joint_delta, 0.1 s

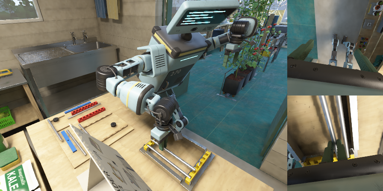R joints -49 101 68 103 90 -80 15, 452 -475 53, 0 1 -100, 15 -99 -1, 11. L joints 148 46 -87 127 -59 97 -97, 352 175 275, 0 0 -100, 0 -100 0, 110. Torso joints 376. Base. Camera 782 -807 597, -70 50 -51, 59 81 -2

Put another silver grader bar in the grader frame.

R494501494499497512500489 B500500500
